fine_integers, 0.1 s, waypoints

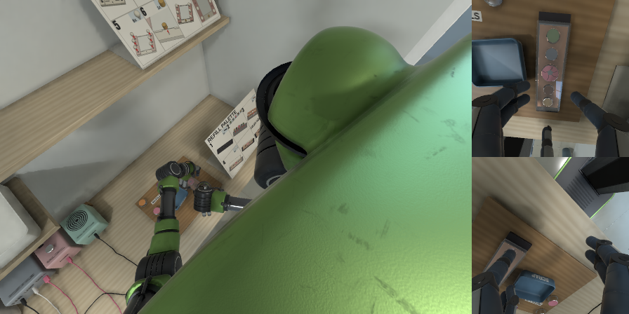R 323 -147 86, 2 12 -99, -72 69 7, 109, tips 0 -64 146, 12 62 147, -12 62 147. L 451 -188 83, 0 2 -100, 2 -100 -2, 62, tips 0 40 145, 12 -39 146, -12 -39 146. Base. Camera 71 -53 969, 28 -38 -88, -80 -60 0
32289,-14674,8600,-12025,28295,1616,10911,0,-6383,14595,1152,6237,14684,-1151,6238,14684,45131,-18767,8325,-31212,-279,-9,6230,0,4025,14514,1151,-3915,14649,-1152,-3915,14649,0,0,0

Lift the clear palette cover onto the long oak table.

32589,-15075,5600,-11883,28332,1632,10916,0,-6409,14589,1151,6273,14677,-1151,6273,14677,45532,-18468,5325,-31219,-180,9,6254,0,4050,14515,1152,-3949,14652,-1151,-3949,14652,-22,-23,-5
